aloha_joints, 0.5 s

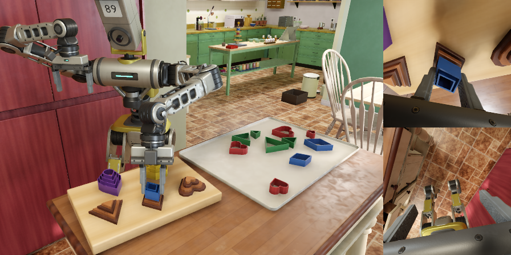R joints 127 36 -90 111 -54 99 -102, 325 -106 252, 0 0 -100, 0 -100 0, 110. L joints 104 34 -112 66 94 -67 -141, 626 264 72, 31 4 -95, -13 99 0, 38. Torso joints 401. Base. Camera 1267 469 546, -91 -14 -40, -16 99 1
[1.807, 0.597, -1.956, 1.155, 1.647, -1.174, -2.454, 0.35, 2.216, 0.626, -1.572, 1.946, -0.942, 1.719, -1.773, 1.00, 0.401, 0.000, 0.000, 0.000]

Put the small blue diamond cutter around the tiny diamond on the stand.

[1.812, 0.591, -1.987, 1.154, 1.663, -1.152, -2.452, 0.48, 2.215, 0.627, -1.572, 1.946, -0.942, 1.719, -1.773, 1.00, 0.401, 0.000, 0.000, 0.000]
